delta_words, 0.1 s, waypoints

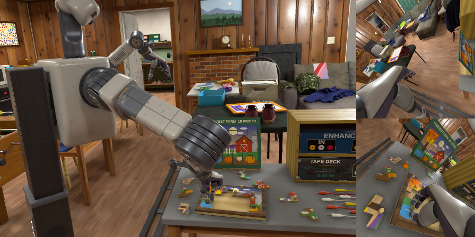R 80 563 986, 5 100 1, 44 -3 90, 15, tips 14 30 124, 24 61 125, 6 60 126, -10 41 60, -21 41 54. L -106 164 1527, 0 100 0, -82 0 -58, 96, tips 15 12 123, 21 -106 124, 4 -106 125, -13 -107 122, -28 -104 102. Base. Camera 611, -1 25 97, 100 6 0

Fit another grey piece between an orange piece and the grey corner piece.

R left 58 up 11 near 3 tipnear 1 ccw 11 tipleft 2 open 4t500500500i500502500m500504499r500500504l500498504 L right 0 B500500500
